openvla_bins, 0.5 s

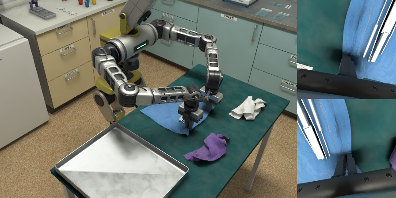R 197 138 1433, 0 79 62, 76 40 -51, 7. L 313 58 1536, 0 79 62, -76 -40 51, 0. Base. Camera 1003, 1 -79 -62

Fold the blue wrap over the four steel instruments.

128 128 128 128 129 129 13 130 120 125 127 127 129 32 128 128 128
